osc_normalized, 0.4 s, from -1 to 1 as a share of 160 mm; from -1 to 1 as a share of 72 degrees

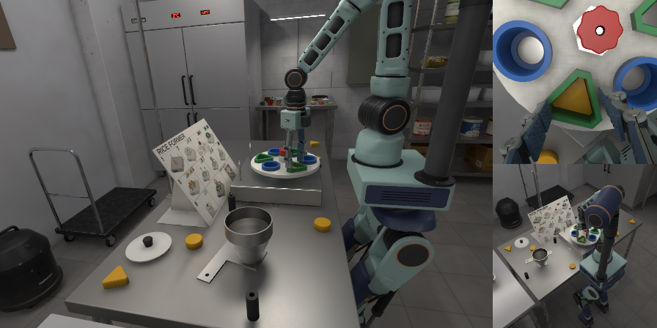R 289 -43 152, 0 0 -100, -51 -86 0, 64. Base. Camera 257 839 502, 22 -90 -38, -98 -21 -6

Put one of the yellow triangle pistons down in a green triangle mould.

[0.000, 0.000, 0.000, 0.000, 0.000, 0.000, 0.92, 0.000, 0.000, 0.000]
